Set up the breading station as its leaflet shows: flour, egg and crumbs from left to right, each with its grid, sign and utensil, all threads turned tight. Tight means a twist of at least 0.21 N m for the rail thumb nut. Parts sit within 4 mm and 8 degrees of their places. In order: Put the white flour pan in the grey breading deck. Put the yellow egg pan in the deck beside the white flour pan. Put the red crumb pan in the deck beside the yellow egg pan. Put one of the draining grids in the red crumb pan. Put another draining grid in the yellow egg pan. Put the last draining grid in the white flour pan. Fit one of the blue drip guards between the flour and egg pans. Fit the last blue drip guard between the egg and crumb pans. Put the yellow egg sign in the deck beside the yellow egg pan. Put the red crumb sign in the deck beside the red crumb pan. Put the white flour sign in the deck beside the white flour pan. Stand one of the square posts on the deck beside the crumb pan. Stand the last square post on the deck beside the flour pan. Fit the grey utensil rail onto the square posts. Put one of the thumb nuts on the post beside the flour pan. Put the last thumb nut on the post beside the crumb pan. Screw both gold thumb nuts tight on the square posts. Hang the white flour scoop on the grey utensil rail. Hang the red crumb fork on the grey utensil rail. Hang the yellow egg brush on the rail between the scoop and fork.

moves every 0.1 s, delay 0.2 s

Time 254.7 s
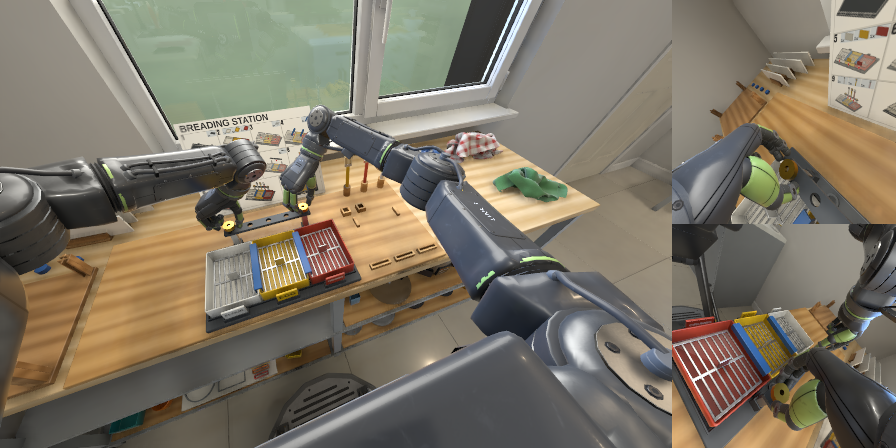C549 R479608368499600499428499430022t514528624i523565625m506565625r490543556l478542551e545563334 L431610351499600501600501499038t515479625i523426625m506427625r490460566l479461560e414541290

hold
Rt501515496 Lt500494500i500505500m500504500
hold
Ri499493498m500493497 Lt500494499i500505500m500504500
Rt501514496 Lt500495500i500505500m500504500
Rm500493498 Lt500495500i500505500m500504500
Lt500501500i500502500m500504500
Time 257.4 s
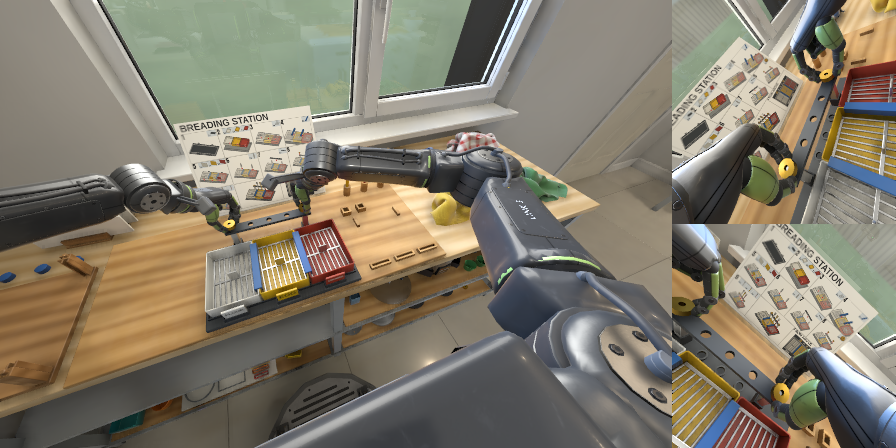C549 R479608368499600499461500592022t514528624i524564625m506566625r490543556l478542551e567561333 L431610351500600501462500408022t515471624i524434625m506434625r490457556l478458551e384537267

R501500499499532499500e483499502 L500498499501533500500e502541506
R501501499499538499500 L500498499501539500500e511542513
R501500499499545498500 L501498499501546500500
R501501499499550498500e450496498 L501499499501550500500
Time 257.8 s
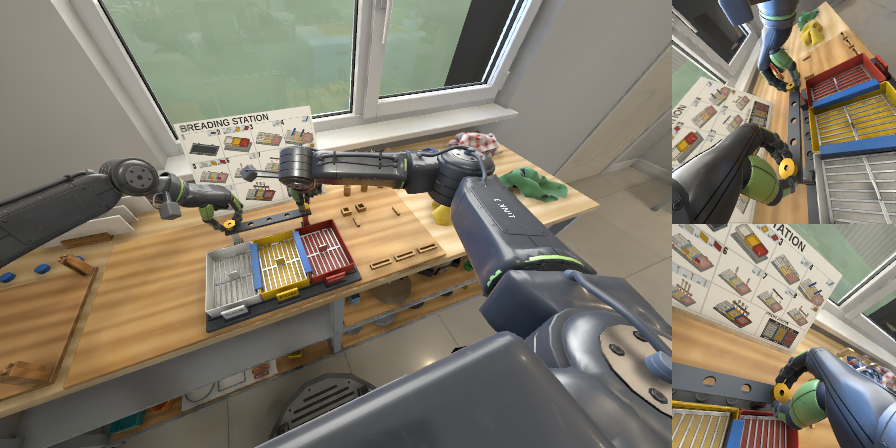C549 R480608368499600500509501600022t514528625i524564625m506565625r490543556l478542551e557561334 L431610351499600501424500436022t515471624i524434625m506434625r490457556l478458551e384552267

R501501499499552499500e451482496 L502498500501552501500
R502500499500537499500e464482496 L503497499500538501500
R502500499500516499500 L503497499500517500500
Rt503512496i499495498m500494497
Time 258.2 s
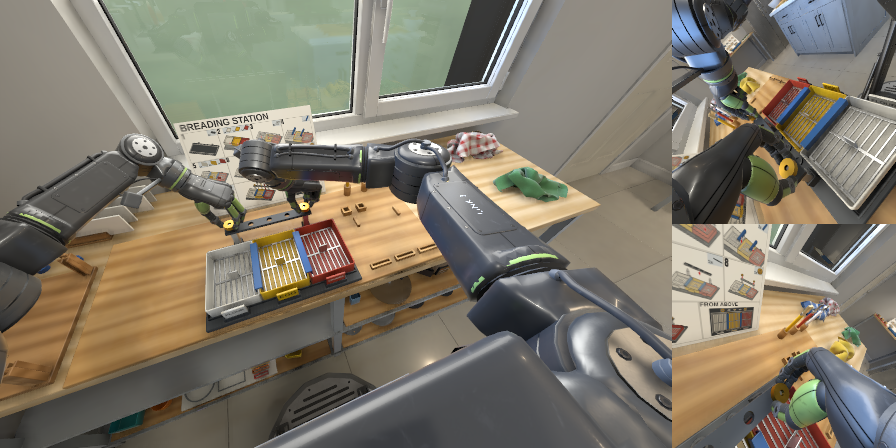C549 R480608368500600499572501569022t514528625i524564625m506565625r490543556l478542551e538558334 L431610351500600501400500502022t515471624i524434625m506434625r490457556l478458551e396560279

Rt503514496i499494498m500493497
hold
Rt502512497i499494499m500494498 L501498500500500501500
Rt502514496i499494498m500493497
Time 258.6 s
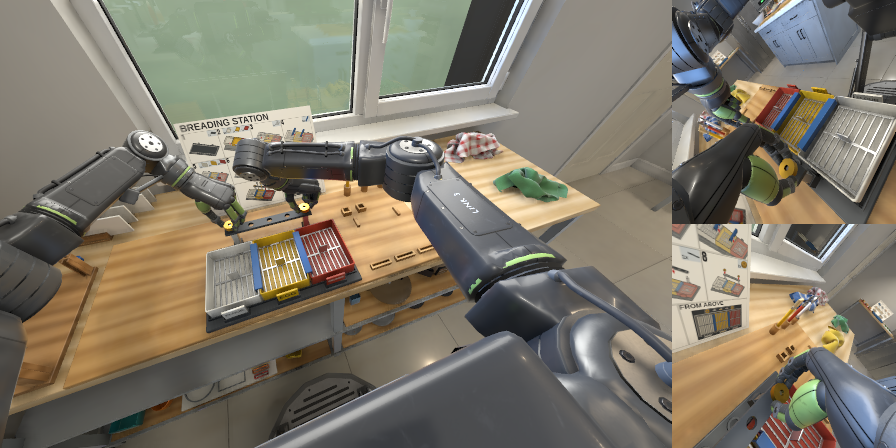C549 R480608367500600499577500564022t515528624i524564625m506565625r490543556l478542551e534556333 L431610351501600501400500509022t515471624i524434625m506434625r490457556l478458551e400559282

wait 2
Rm499493498
hold
R501500499501498501500t502510498i499496499m500495499 L502498499500498500500t500490498i499505499m500504499
R500500500501492501500t500503500i500499500m501499500e506492501 L501499498499490501500t500497500i500502500m500501500
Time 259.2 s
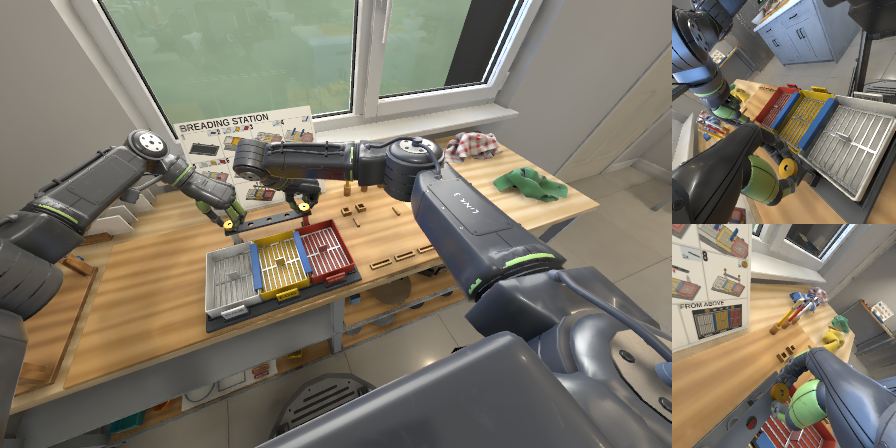C549 R480608367500600499577500564022t515528624i524564625m506565625r490543556l478542551e534556333 L431610351500600501400500509022t515471624i524434625m506434625r490457556l478458551e401559283

R499500500501482500500t500499500i500501500m501501500 L500500497499479501500t500501500i500499500m500499500
R499500499501465500500t500497500i500503500m500504500e527488505 L499500498500463501500t500503500i500497500m500497500
R501500498500452500500i500503500 L500500498500452501500t501503500i500496500m500496500e465496466
R502497497500454501500e542499503 L502497498501454500500t500503500e473477473
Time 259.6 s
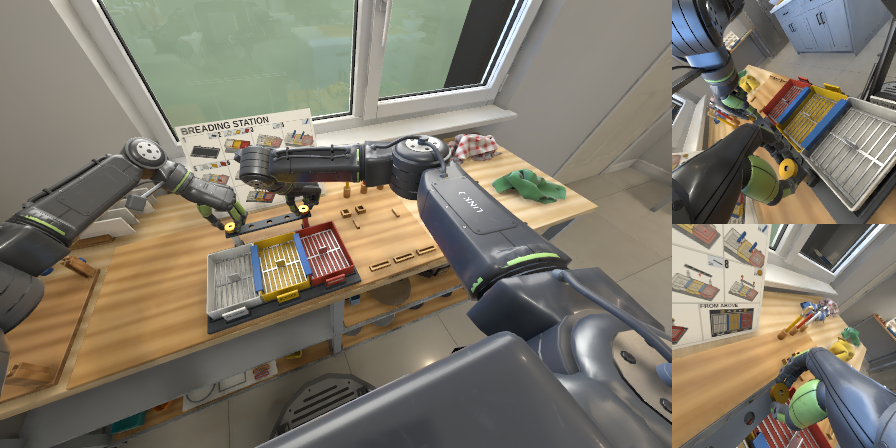C549 R479610368500600500562500578025t515526625i524566625m507566625r490543556l478542551e537555333 L431612351498600500401498486025t515473625i524433626m506432626r490457556l478458551e396560279

R502496498500460501500t500499500r500499502l500499501e523502502 L502496499501460500500m500499500r500501501l500500501e484466482
R502499499500463501500t500499500i500501500m500501500r500500503e533501499 L501500500500463500500r500502504l501502503e492471489
R501499500501466501500r500500503l500499501 L500500500501465500500r500501503l501502505
R501500500501468501500r500500502l500500502 L500500499501467500500r500501506l500501503
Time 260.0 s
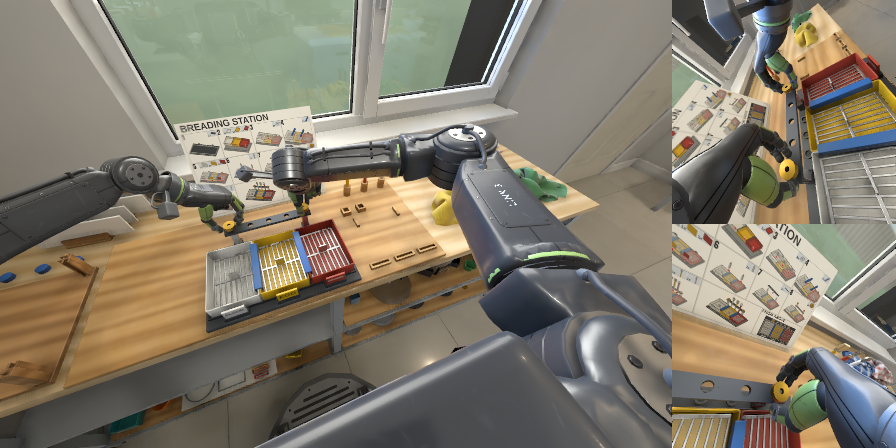C549 R479608368501600500501500600030t515524624i524569625m507569625r490542557l478541552e553552335 L431610351498600500430498429031t515476625i524430626m506429626r490458557l478458552e384551268

R501498499500469501500i500501500r500500502l501499505 L500498499500469500500e506475503
R502498499500470501500r500497504 L501499499500469500500t500501500r500501505l500500502
R502498499500467501500r500498504l500500503 L501499500501466500500r500501503
R501499500500465500500r500498503l500500502e514498497 L501499500501463500500r500500502
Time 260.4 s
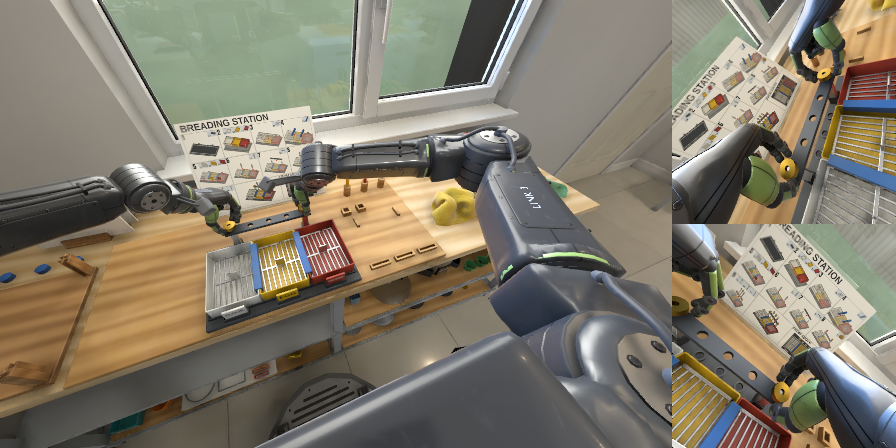C549 R479608368500600500454500589031t515524624i524569625m507570625r490542561l479540555e565552333 L431610351498600500471499404032t515476625i524430626m506429626r490459563l478460555e384540266

R501498500501463500500r500500502l500500502 L500498500501461500500r500500501l500500502
R501498500501464501500r500500502 L500498500501462500500e518496519
R501499500500464501500 L500499499500463500500
R500499500500464500500l500499501 L501499499500464500500l501500501
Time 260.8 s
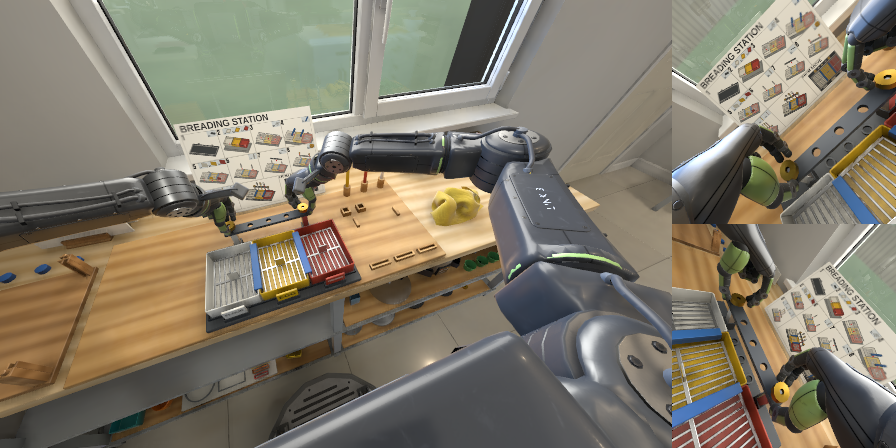C549 R479608368500600501415500552032t515523624i524570625m507570625r490540565l478540558e572551332 L431610351499600500525501403032t515477625i524430626m506429626r490460566l478460558e388537271

R500499500501461500500e484524503 L501500499500461500500e526502524
R500499499501458500500e473534503 L500499499500457500500
R500499499501455500500l501500500e463531502 L501499499500455500500
R500500499501450499500 L501500498500451500500
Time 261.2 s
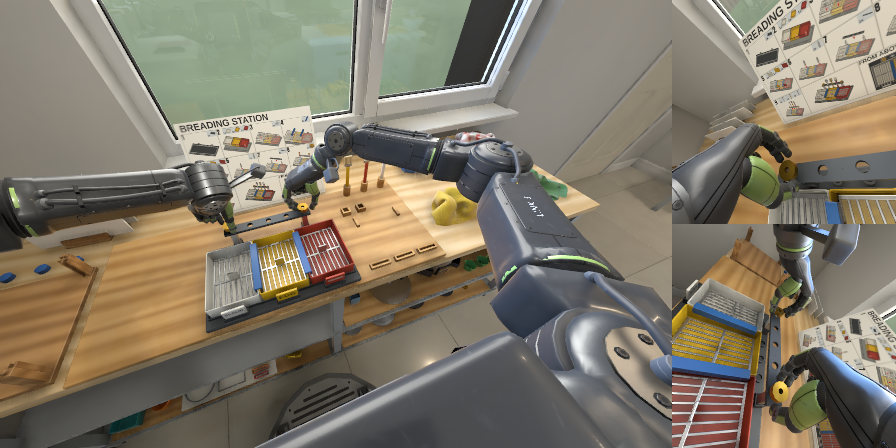C549 R479608368500600500400500498032t515523624i524570625m507570625r490540566l478539560e569558332 L431610351499600501574501433032t515477625i524430626m506429626r490460566l479460559e398536280

R500500498501450499500 L501499498499450500500
R499498498501467500500 L501499497499467500500
hold
R501498498501498499500
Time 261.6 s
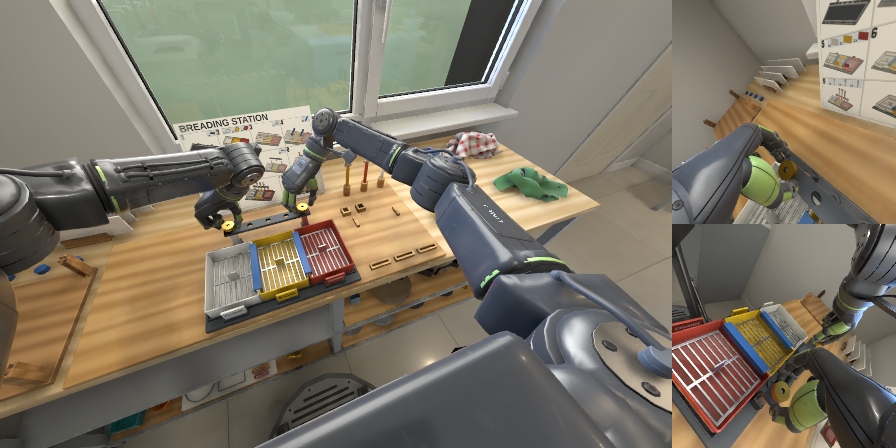C549 R479608367499600500424499435032t515523624i524570625m507570625r490540566l479539560e550565333 L431610351499600500600501496032t515477625i524430626m506429626r490460566l479460559e412540289

L501499498500500500500
hold
Rt500505500i500497500m500495500 Lt500494500i500506500m500506500
R500499499
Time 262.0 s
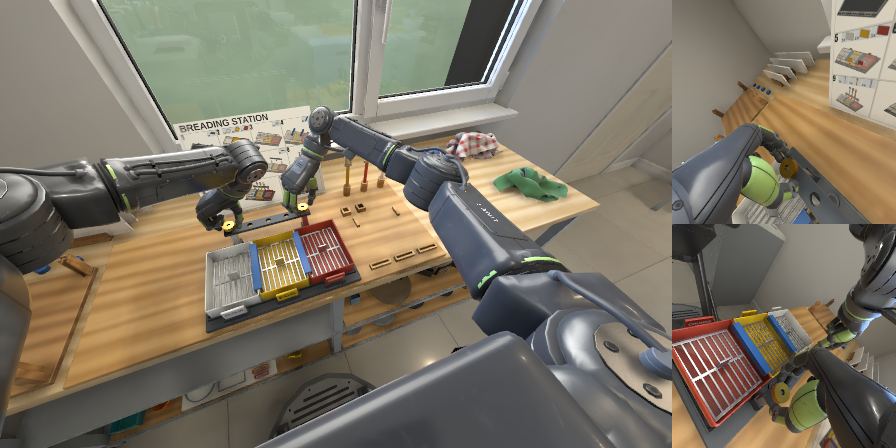C549 R479608367499600501428500431032t515523624i524570625m507570625r490540566l479539560e546564334 L431610351498600500600502500032t515477625i524430626m506429626r490460566l479460559e414542291

Rt500505500i500496501m500495500 Lt500495500i500507500m500506500
Rt500499500i500497501m500499500 Lt500499499i499502499m500502499
Ri500495500 L500499499t500493498i499504498m500503498r500500499
Ri500493499m500500499 Lt501486496i499505498m500505497r500500497l500500497
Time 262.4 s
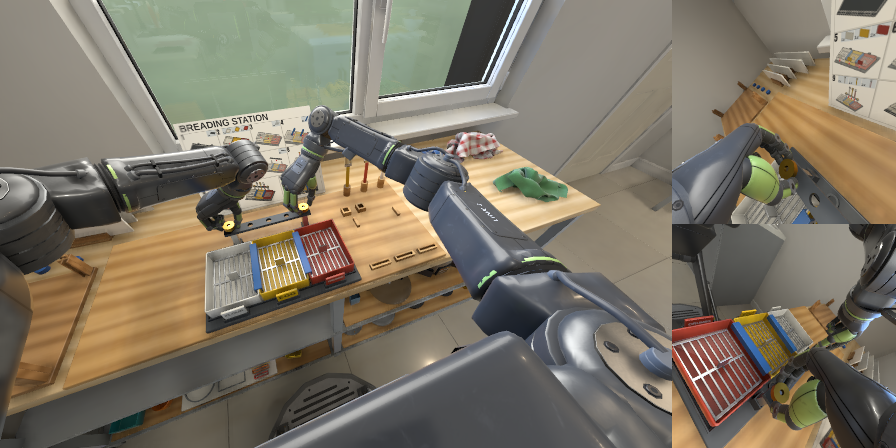C549 R480608367499600501427500431025t515527625i524567626m507567626r490540566l479539560e546564334 L431610351498600500600502500024t515474625i524435626m506434626r490460566l479460559e414542290

Rt500506499i500497499m500497499 Lt501483496i499507499m500506498
Rt501512498i499497499m499495499r500500498l500500498 Lt501485496i499507498r500500497
Rt501516496i499495498m499493498r500500497 Lm499507498r500500497l501499498
Ri499494498r500500497l501500497 Lt501489497i499507498m499507498l501499498
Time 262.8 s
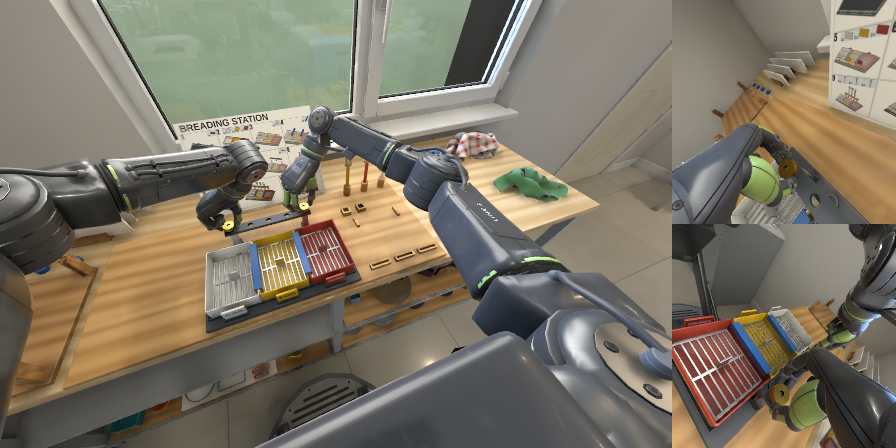C549 R480608367499600501427500431024t515526625i524564626m507565625r490540566l479539559e546564333 L431610351498600500600502500022t515472624i524435626m507434625r490460563l479460557e414542290

R500499498500504500500t501510497i499495498m500495498r500500497 L500498499500504500500t501491498i499505499m500506498r500500497l500499498
R500499498500522500500r500500497l501500497 L499498499500522500500m500505498l500500498e487490492
R500499498500542500500i499495499r500500497 L498499499500541500500r500499497l500500498
R500498498499549501500t501511498m500494498r500500497l500500498 L499499498500549500500l500499498
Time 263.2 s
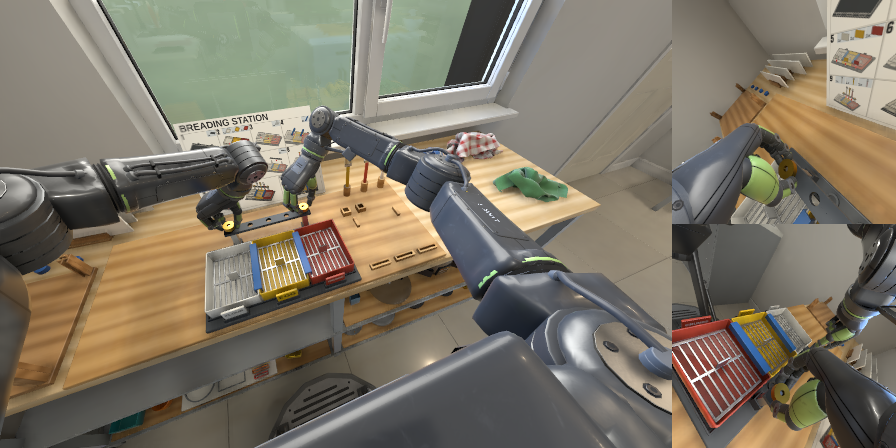C549 R479608367500600501423500436022t515528624i524564625m506565625r490540562l479539556e547564333 L431610351498600500600502493022t515472624i524435626m506434625r490460560l479459554e414541290

R500498498499548501500t501512497i499494499m500493498r500500497l500500498 L499499498500548500500t501488497l500499498e467492476
R499498498499545501500t502514496i499493498m500492497r499501498 L498499499500545499500t501487496i499507498m500506498r499499499
R499498498500543501500l500501498 L498499500500543499500t501485496
R499499498500541500500r500501499 L499499500500541500500t500485496r500499499e475501477
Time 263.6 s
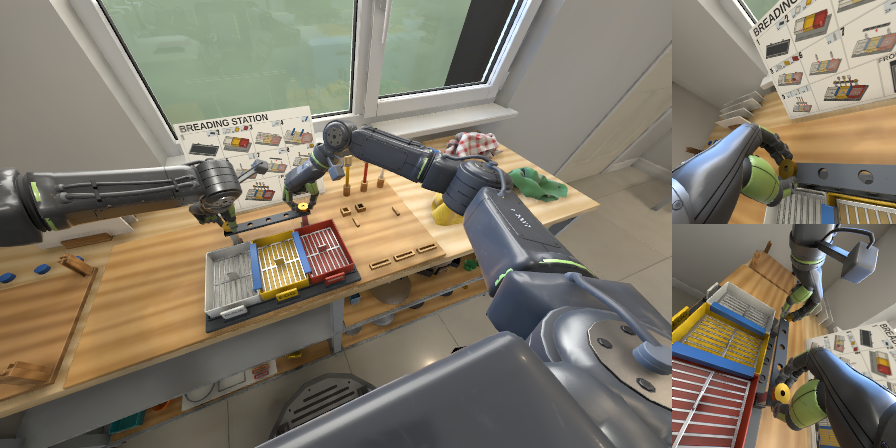C549 R479608368500600500400500501022t514528624i524563625m506566625r491540558l479539553e566566332 L431610351498600500571501430022t516472624i524435626m506435625r490459557l478458552e401536282

R499499499500541500500r500501499l500501499 L499499499500541500500r500499499
R499499499499541501500 L499499499500541500500e483499481
R500498499499539501500 L500499499500539499500r500499499e489497486
R500498499500534500500r500501499l500501499 L500499499499535499500
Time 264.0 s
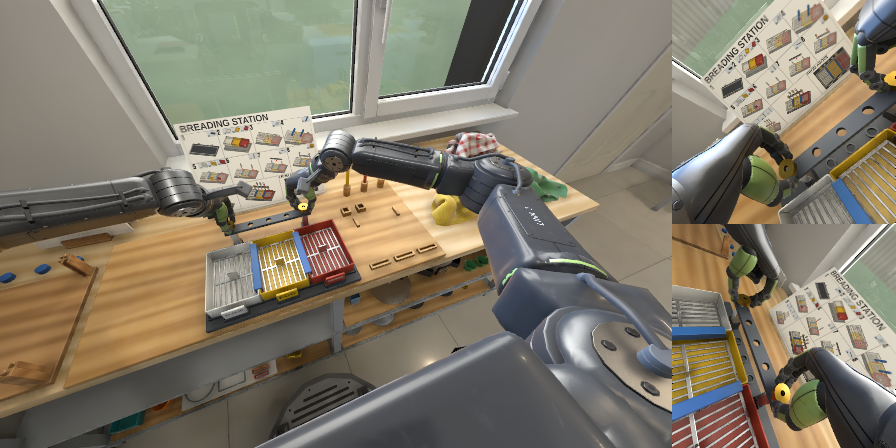C549 R479609368500600501420500560021t514528624i524563625m507566625r490541557l479540552e572564331 L431610351498600500517500401022t516472624i524436626m506435625r490458556l478458551e389536272

R500499499500532500500 L500499500500532499500
R499499499500531500500t502509498i499496499m499493498r499501499 L500499500500531499500
R499499499500531499500r499501499 L500499499500531500500e494527499
R500499499499531499500t503511498 L500498499500532500500e495537500
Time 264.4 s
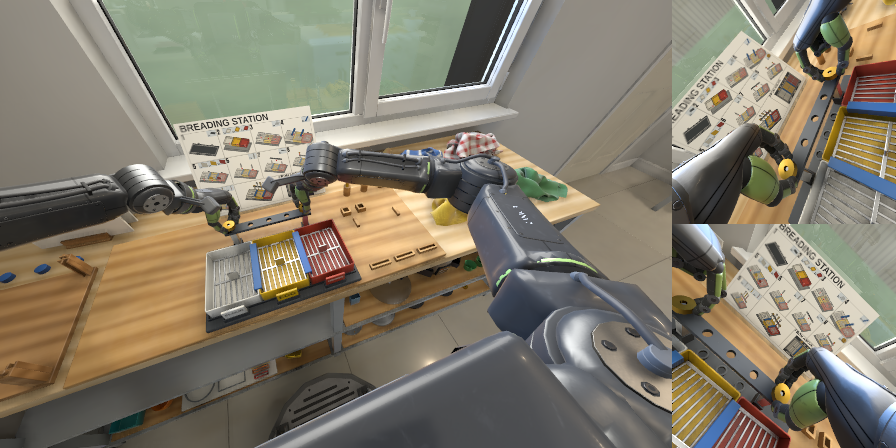C549 R479608368499600501460499592021t514528624i524563625m507566625r490542556l478541551e567564332 L431610351498600500466499406022t516472624i524436626m506435625r490457556l478458551e385536267

R500499499499531500500t503513497i499495499m500492497r500501500 L500498499500532499500t499488497i499506498m500505498e499540505
R500499500500536500500t502511497m500493497 L500498499500536499500t499490498i499505499m500504499e508541511
R500499500500543500500t502512497i499494498 L500498499500544500500t499489497i499506498m500505498e519537521
R500499500499548500500t502514496m500492497e453497498 L500498499500549500500t499486496i499507498m500506498
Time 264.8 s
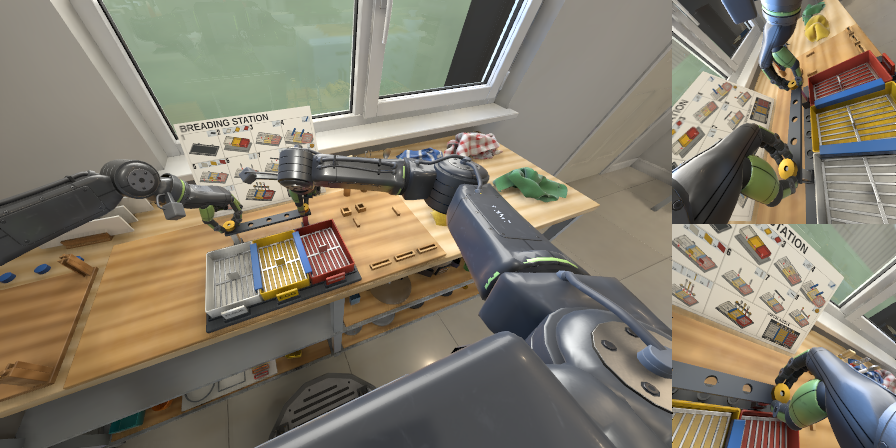C549 R479608368499600500506500600022t515528624i524564626m506565625r490543556l478542551e556565333 L431610351499600500427499431022t516472624i524435625m506435625r490457556l478458551e383550267

R501500499499551500500e454485497 L501499499500552500500t499485496
R501499499500542499500e462481496 L502498499500543500500
R501499499500522499500 L503497499500523500500t500486496
Rt501512497i499495499m499493497
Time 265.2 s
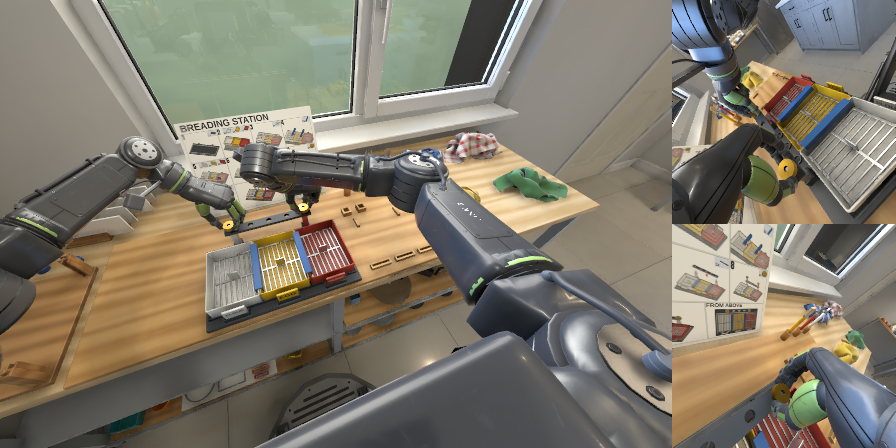C549 R479609368499600500570500571021t515528624i524563625m507565625r490543556l478542551e538564333 L431611351499600500400499496022t515472624i524435625m506435625r490457556l478458551e395560278

Rt501509498i499496499m499494498 L501498498
hold
R501499499
hold
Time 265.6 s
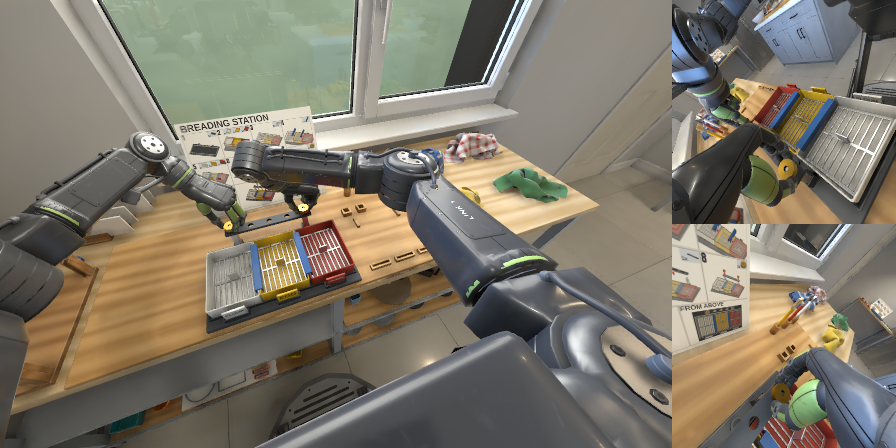C549 R479609367500600500578500562022t515528624i524564625m506565625r490543556l478542551e533561332 L431611351499600500400499509022t515472624i524435625m506434625r490457556l478458551e400560282

R501499499500496500500t500505499i500498500m500496499e502494501 L501498499500496500500t500492498i500504499m500504499
R501498499500488500500t500501500i500499500m500499500e508483504 L500498499501488501500t500499500i500501500m500501500
R501498498500475501500t500498500i500502500m500502500e520477506 L499498498501475501500t500502500i500498500m500498500
R502498498500460501500t500496500i500504500m500504500 L499499498500459501500t500504500i500496500m500496500
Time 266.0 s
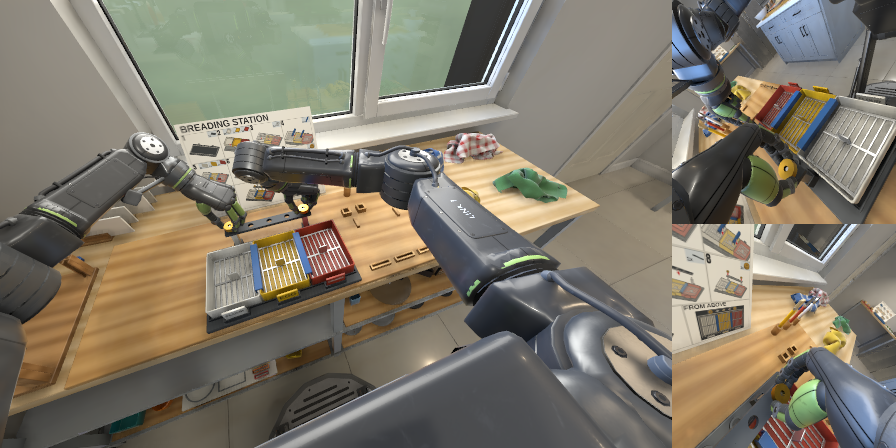C549 R479609367500600500575500566023t515527624i524564626m506566625r490543556l478542551e534560332 L431611351499600500400499504023t515472624i524435625m506434626r490457556l478458551e400560282

R502498498500452500500t499496500i500504500m500505500e542488505 L500498499500451500500i500495500m500496500e468487467
R502500498500455500500m500502500e524495503 L502500499501455499500e476472475
R501499499501461501500t500499500m500501500 L502499499501461500500r500500501l500500501
R502499499500463501500i500502500 L501500499500463500500r500503503l500502504e493468489
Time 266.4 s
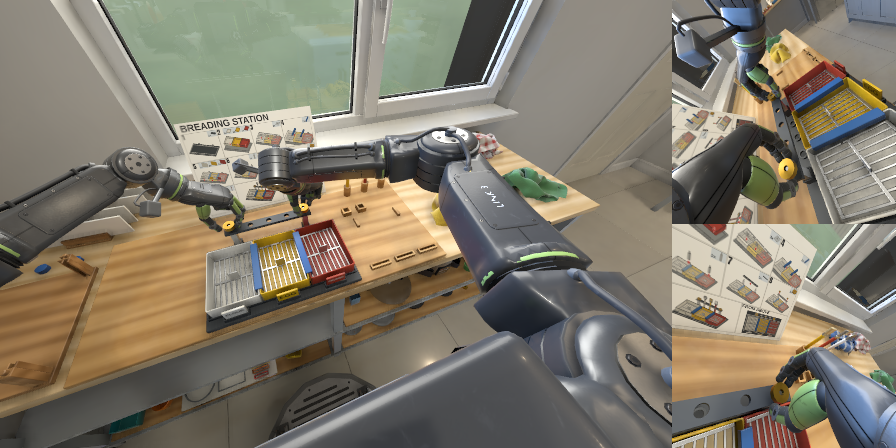C549 R479608368500600500525500597031t515523625i524568626m506570625r490543556l478542551e547552335 L431611351498600500415498447031t514476624i524431626m507430626r490457556l478458551e387558271

R502500499500466501500r500499504l500499503 L501501500500465500500m500500499r500502506l500501503
R501498500500468501500 L500498500501467500500r500501504l501502503
R501498499500469501500r500497504l501498506 L501498499501468500500r500500502l501502503e503488502
R501499499500468501500r500499505l500499503 L500499499500467500500r500500502l501501503
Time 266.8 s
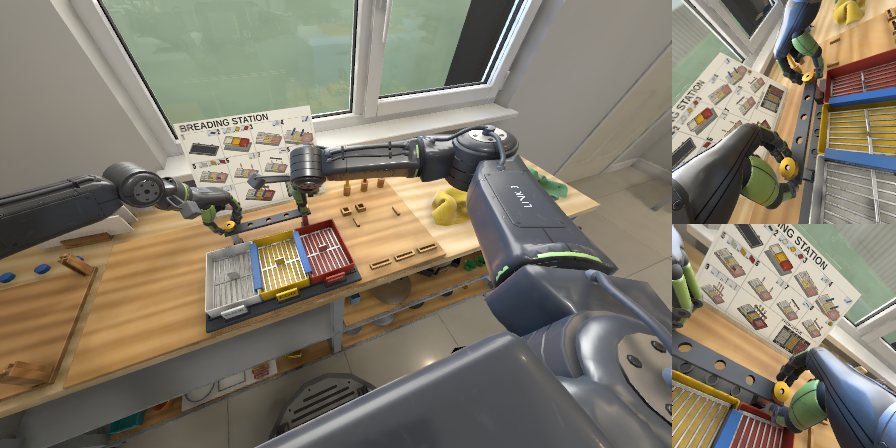C549 R479608367500600500472500596033t515523625i524570626m506570625r490542558l478541552e561552334 L430610351498600500454499411032t514477624i524430626m507429625r490460560l478460554e383544266

R501499499501465501500r500499505l500500503 L500499500500464500500
R501499500501463501500r500501503l500500502 L501499500501462500500r500500502l500500502
R502499501500463501500r500500502 L501498500501461500500r500500502
R501499501501463500500l501500501 L501499500501462500500r500500502l500500502
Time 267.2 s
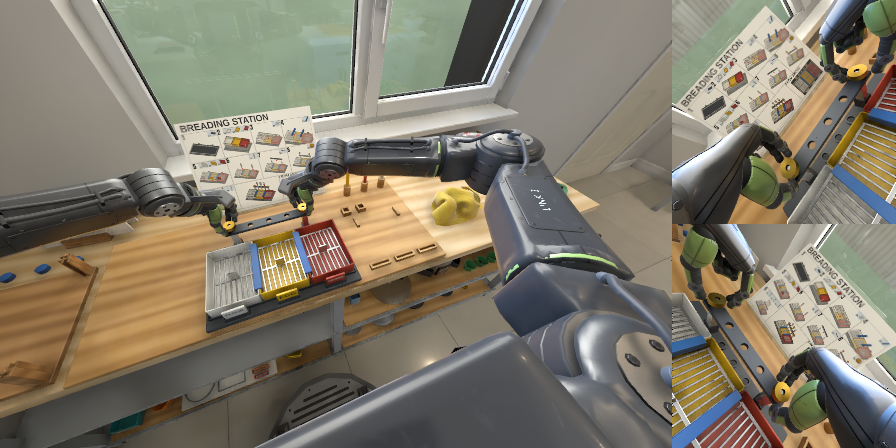C549 R479608367500600501428499570033t515523625i524571626m506570625r490540564l478540557e570553332 L431610351499600499503499400032t514477624i524430626m507429625r490459563l479461557e385540268

R500499500501464500500l501500501 L501499499500463501500r500500502e522500523
R500499500501463500500t500501500r500500501 L500499499500462500500
R500498500501460500500l500500501e479527502 L500499499500459500500e529501525
R500499499501457500500e468536502 L501500499500456500500
